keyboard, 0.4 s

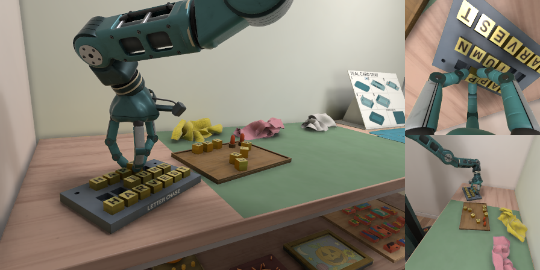R -132 205 506, 0 100 0, -57 0 -82, 21, tips 0 -17 152, 16 9 152, -18 10 153. Camera 248, 1 26 96, 100 -6 0

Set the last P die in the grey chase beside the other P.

> r11 x15 index 0 -1 -1
